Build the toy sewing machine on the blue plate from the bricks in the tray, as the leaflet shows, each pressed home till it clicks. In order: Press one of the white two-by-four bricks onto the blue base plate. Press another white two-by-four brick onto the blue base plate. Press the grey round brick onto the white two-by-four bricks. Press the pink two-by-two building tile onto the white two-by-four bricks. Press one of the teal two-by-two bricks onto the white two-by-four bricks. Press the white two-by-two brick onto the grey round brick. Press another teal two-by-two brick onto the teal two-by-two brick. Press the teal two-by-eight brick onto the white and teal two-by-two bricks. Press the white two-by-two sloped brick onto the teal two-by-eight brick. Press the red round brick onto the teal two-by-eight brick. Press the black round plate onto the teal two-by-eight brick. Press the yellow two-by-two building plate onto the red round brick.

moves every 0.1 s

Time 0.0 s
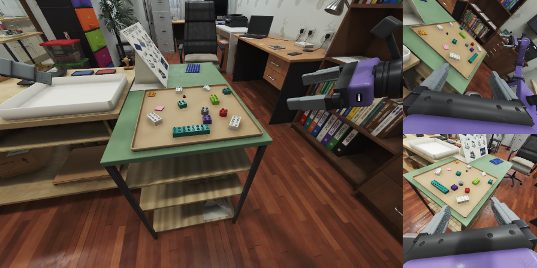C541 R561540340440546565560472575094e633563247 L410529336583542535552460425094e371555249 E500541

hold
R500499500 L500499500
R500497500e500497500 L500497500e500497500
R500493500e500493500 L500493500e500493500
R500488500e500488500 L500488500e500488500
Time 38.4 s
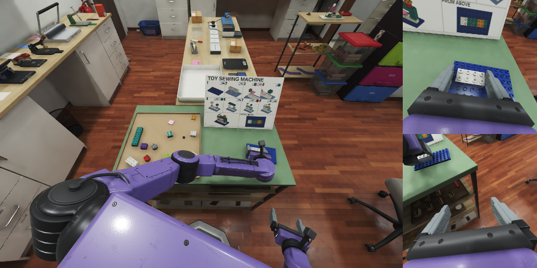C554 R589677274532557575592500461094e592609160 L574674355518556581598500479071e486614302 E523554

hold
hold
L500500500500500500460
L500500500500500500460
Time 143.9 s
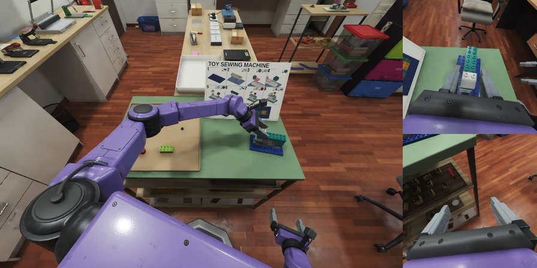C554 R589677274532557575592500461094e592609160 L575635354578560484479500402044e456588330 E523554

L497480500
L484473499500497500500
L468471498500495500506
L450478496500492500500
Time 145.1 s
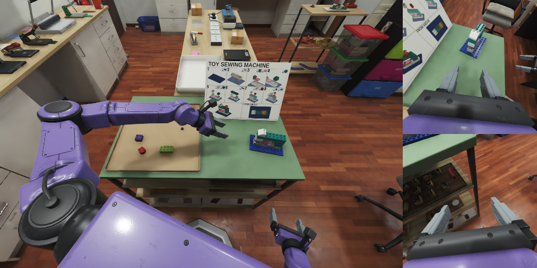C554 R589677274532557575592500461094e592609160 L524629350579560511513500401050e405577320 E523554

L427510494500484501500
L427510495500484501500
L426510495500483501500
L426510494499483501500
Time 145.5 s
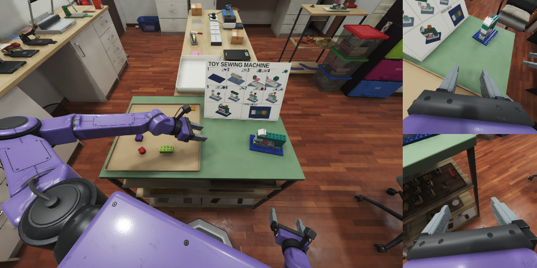C554 R589677274532557575592500461094e592609160 L500632349575561525531500405050e388574303 E523554

L426510494499483500500
L426511494499484500500
L426510495500484501500e476483432
L425510495500485501500e482480434
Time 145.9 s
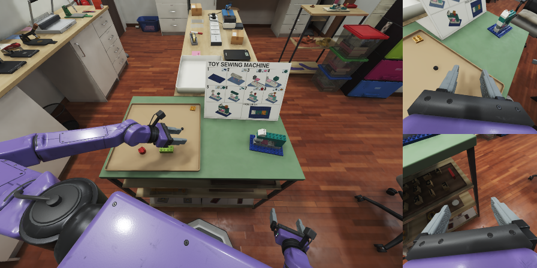C554 R589677274532557575592500461094e592609160 L477635347570561538548500412050e377571282 E523554

L424510494500485501500
L424511494500486501500
L425512494500486501500
L428512495500488501500
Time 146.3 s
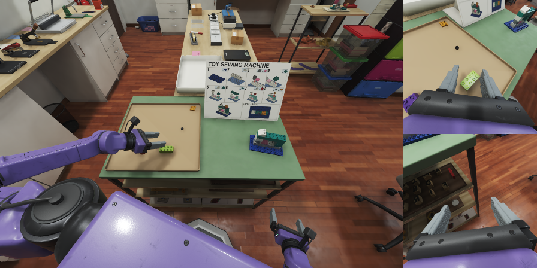C554 R589677274532557575592500461094e592609160 L453638345562562548561500421050e373566261 E523554

L433514495500489500500
L443516495499492500500
L454518495500494500500
L467518496
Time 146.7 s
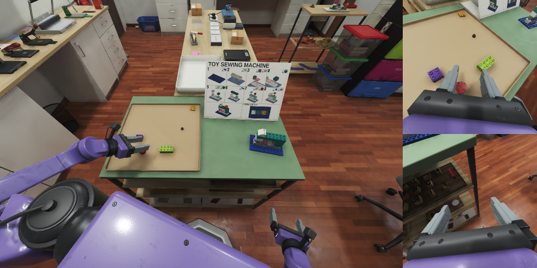C554 R589677274532557575592500461094e592609160 L435643343558562554568500427050e375571245 E523554

L479517498500498500500
L488513499
L494509500
hold
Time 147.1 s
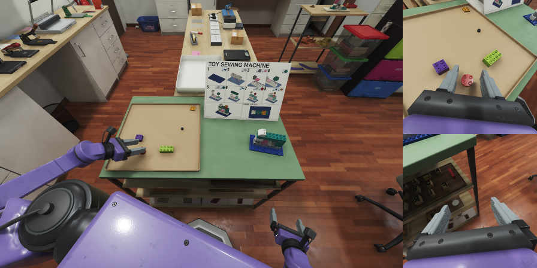C554 R589677274532557575592500461094e592609160 L430647343557562554569500427050e376575242 E523554

hold
hold
hold
L501504500e499498505
L501509501500499500500
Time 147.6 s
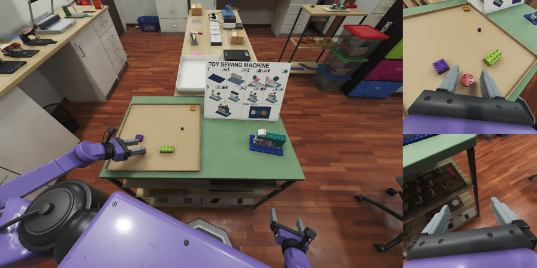C554 R589677274532557575592500461094e592609160 L430648343557562554569500428050e376575242 E523554

L501515501
L501518501
L501517501500499500500
L500515501
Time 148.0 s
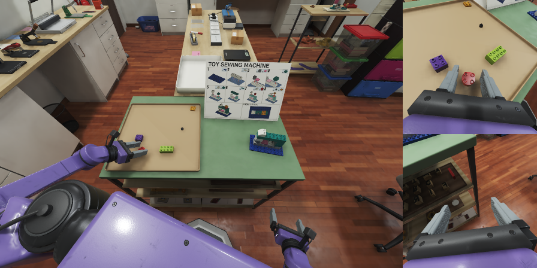C554 R589677274532557575592500461094e592609160 L431654343556562555570500428050e375577244 E523554

L500512500
L500508500
hold
L500502500
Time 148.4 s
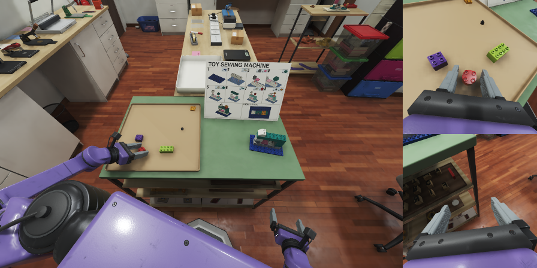C554 R589677274532557575592500461094e592609160 L431656343556562555570500429050e375579245 E523554

hold
L500500500500500500460
L500500500500500500460
L500500500500500500467
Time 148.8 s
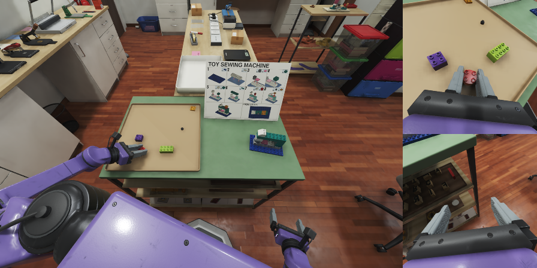C554 R589677274532557575592500461094e592609160 L431656343556562555570500429030e375579245 E523554

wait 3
L500490500
L502480500
L512468502500502500500
L525462505500505500500
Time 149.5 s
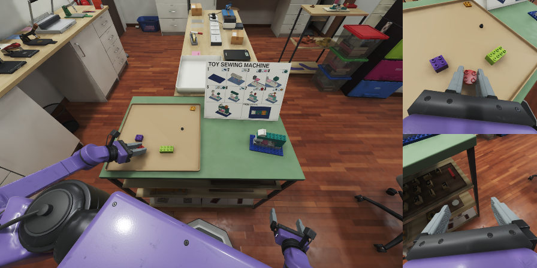C554 R589677274532557575592500461094e592609160 L432651343556562555570500428030e375576245 E523554

L540462509500508500500e494477527
L552465513500510500500e495478540
L561470515500511499500e496482551
L566474516500512499500
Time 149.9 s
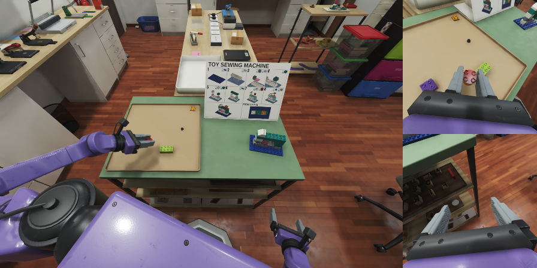C554 R589678274532557575592500461094e592609160 L446640347561562549563500422030e373569255 E523554

L569477515500513499500
L570479515501514500500
L570480514501514500500
L570482513501515500500
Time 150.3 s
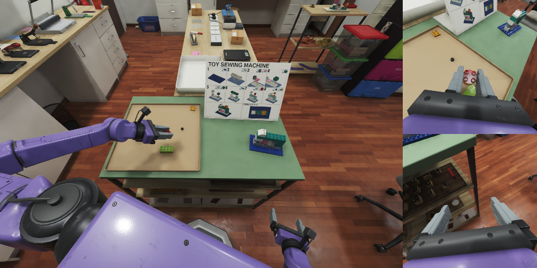C554 R589677274532557575592500461094e592609160 L468633352568562539550500413030e375569275 E523554

L570483511500515500500
L570484510500515500500
L570484508500516499500
L571485507500516499500
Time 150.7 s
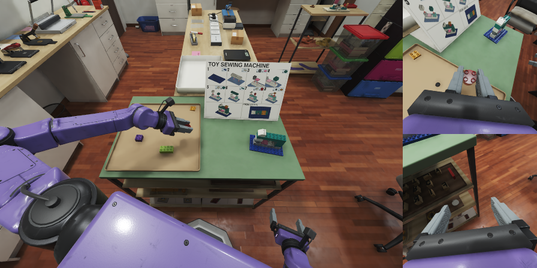C554 R589677274532557575592500461094e592609160 L490628356574562527534500406030e383573295 E523554

L571487505500516500500
L571488503501516500500e547509553
L571489501501515500500e551509549
L571490500501515499500e553508544
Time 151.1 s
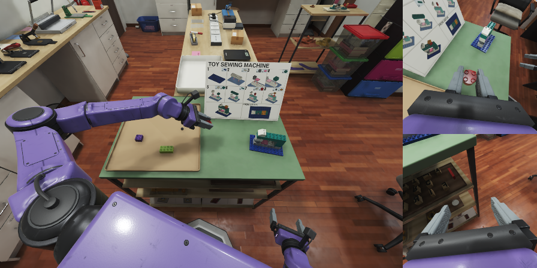C554 R589677274532557575592500461094e592609160 L513624357577562513517500401030e397575313 E523554

L571491498500515499500
L571492497500515499500
L572494495500514500500
L572495494501514500500
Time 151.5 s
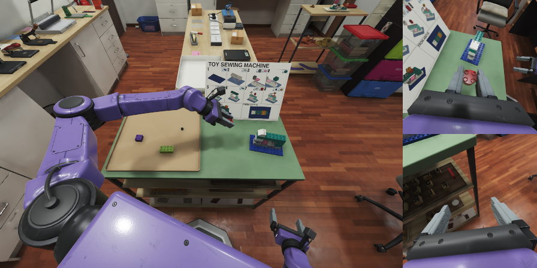C554 R589678274532557575592500461094e592609160 L536621356579561500500500400030e416577326 E523554

L571496493501513500500
L570498493501512500500
L567500493500511499500
L564502494500509499500
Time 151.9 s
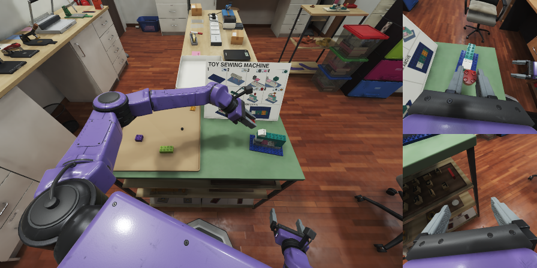C554 R589678274532557575592500461094e592609160 L559620354578562489486500401030e438579332 E523554

L555506495500507499500
L546508496501505500500
L532511497
L521513499
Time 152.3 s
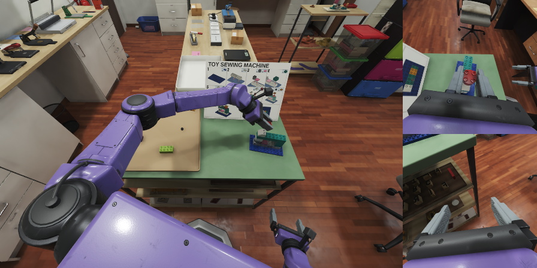C554 R589678274532557575592500461094e592609160 L575622352577562483478500402030e455581331 E523554

L510512500
L504509501
hold
hold
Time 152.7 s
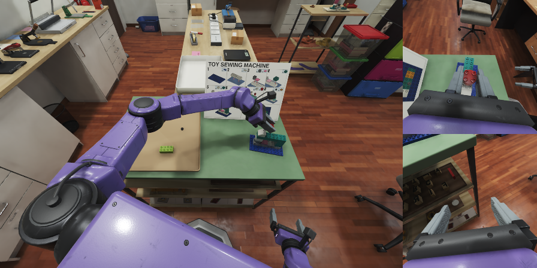C554 R589678274532557575592500461094e592609160 L578626353577562483479500402030e458583331 E523554

L500501500
hold
hold
L503501499
L507501499
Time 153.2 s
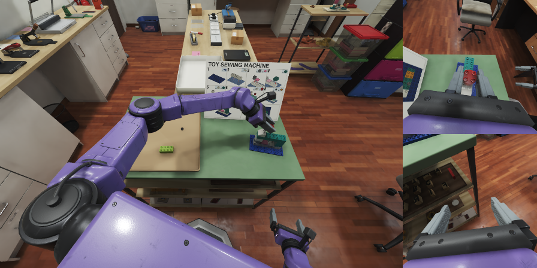C554 R589678274532557575592500461094e592609160 L579626352577562483479500402030e459583331 E523554

L513504497
L518506497
L522510495
L524513495
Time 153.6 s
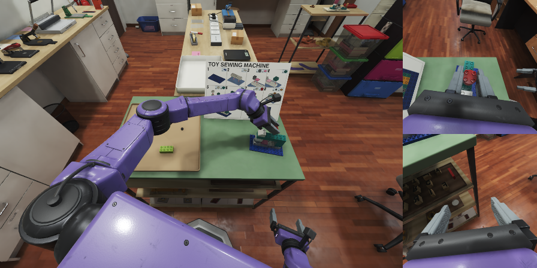C554 R589678274532557575592500461094e592609160 L584628351577562483478500402030e464584329 E523554

L524515495
L523516495
L519514496499499500500
L514511497
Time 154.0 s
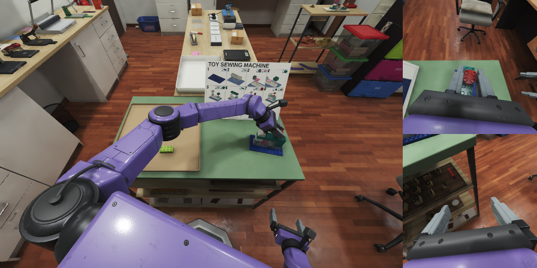C554 R589678274532557575592500461094e592609160 L591633350577562483479500402030e472587326 E523554

L509508499
L504506499
L501504500
L500503500
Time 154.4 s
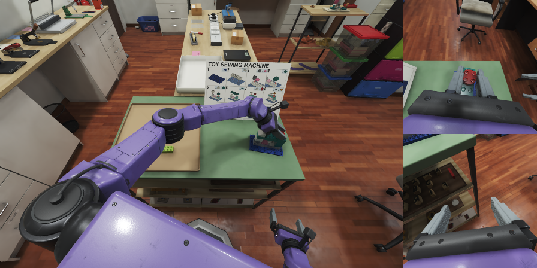C554 R589678274532557575592500461094e592609160 L593635350577562483479499402030e475588324 E523554

L500504500
L500505500
L500508500
L500512500
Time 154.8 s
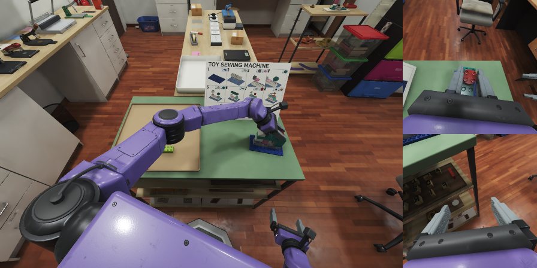C554 R589678275532557575592500461094e592609160 L593636350577561483479500402030e476588324 E523554

L500516500
L500518500
L500517500
hold
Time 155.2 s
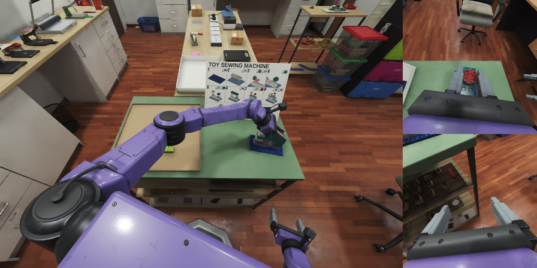C554 R590678275532557576592500461094e592610161 L594637351578560484479500402030e477590324 E523554

hold
hold
L500509500
L500503500
L500501500
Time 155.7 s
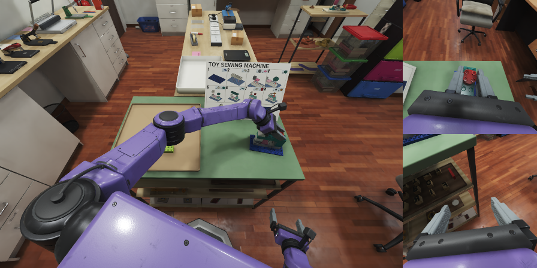C554 R589677275532557576592500461094e592609161 L593637350578560484479500402030e476590324 E523554

L500501500500501502514
hold
hold
hold
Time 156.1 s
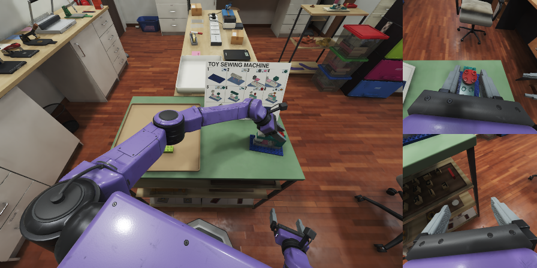C554 R589677274532557575592500461094e592609160 L593637350577561483479500402044e476589324 E523554

L500498500
L500490500
L498479501500499500500
L487469504500495500500
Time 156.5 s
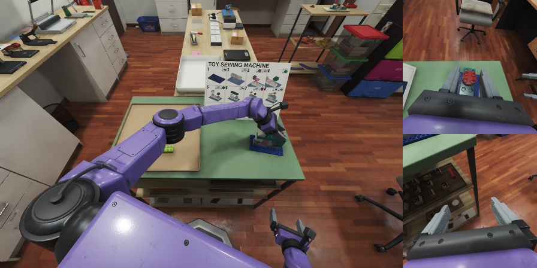C554 R589678274532557575592500461094e592609160 L593634350577561483479500402044e475588324 E523554

L473465507500490500496
L455471512500484500500
L441480515500480500500
L434490516500477500500
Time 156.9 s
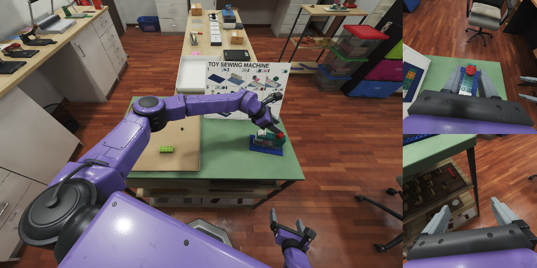C554 R589678274532557575592500461094e592609160 L582625353579562495494501400040e459580331 E523554

L432497516499476500500
L433501515499475500500
L435504515499475499500
L437505515499475499500
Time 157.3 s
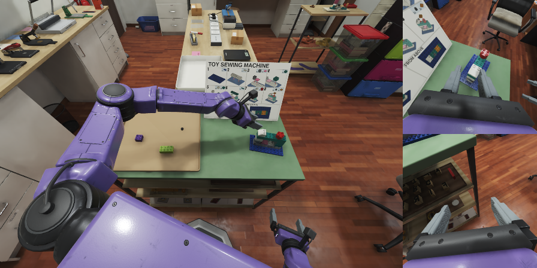C554 R589678274532557575592500461094e592609160 L560624359577562517521500402040e438571332 E523554

L439507515499474500500
L440507516500474500500
L440508516500474500500
L440509516500474500500
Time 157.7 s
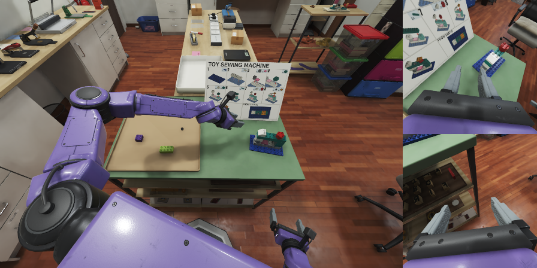C554 R589678274532557575592500461094e592609160 L540626363570562537547499412040e422573329 E523554

L440510516500473500500
L439511516500473500500
L438512516500473500500
L436514516500473501500
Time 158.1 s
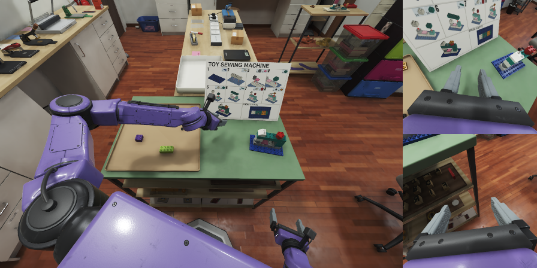C554 R589678274532557575592500461094e592609160 L521630368556561555571499429040e410575323 E523554

L434515516500474501500
L431517516500474501500
L429519515500474501500
L430521515500475501500e474506478
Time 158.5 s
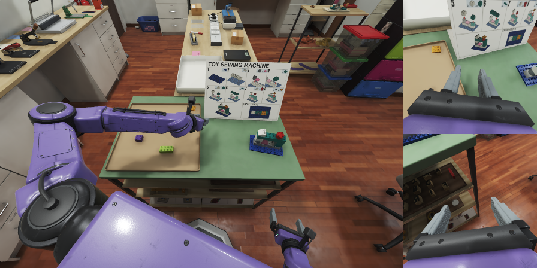C554 R589678274532557575592500461094e592609160 L500634373538562569588499452040e401576317 E523554

L433523514500478501500
L442524512500482501500
L453525509500486501500
L467523506
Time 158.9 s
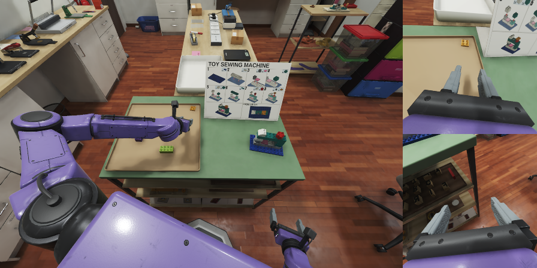C554 R589677274532557575592500461094e592609160 L481642377523562575596499472040e394577310 E523554

L479520504
L489514502501498500500
L495510500
hold
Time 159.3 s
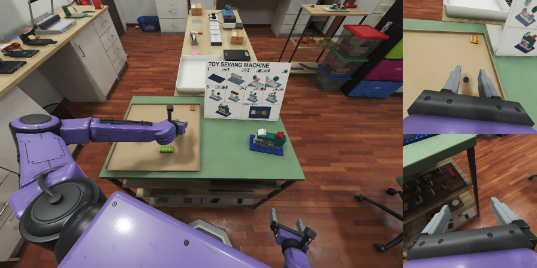C554 R589677274532557575592500461094e592609160 L475647378519562576597500476040e393578309 E523554

hold
L500501500
hold
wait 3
L500502502
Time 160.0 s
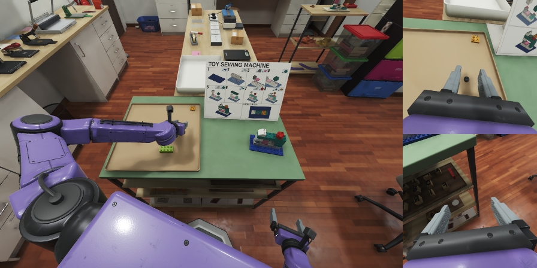C554 R589677274532557575592500461094e592609160 L475648378519561577597500476040e393579309 E523554

L500503503
L500506504
L500508504
L500511503
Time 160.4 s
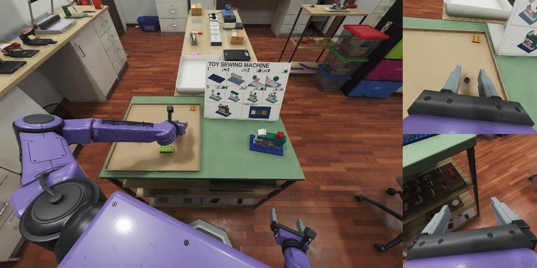C554 R589677274532557575592500461094e592609160 L475649379519561577597500476040e394579310 E523554

L500514502499500500500
L500515501
L500514500
L500511500
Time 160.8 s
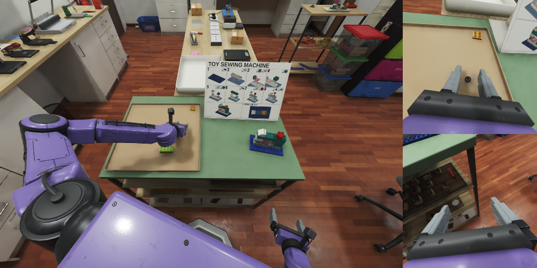C554 R589677274532557575592500461094e592609160 L475654379519562576597500476040e395580311 E523554

L500508499
L500505499
hold
hold
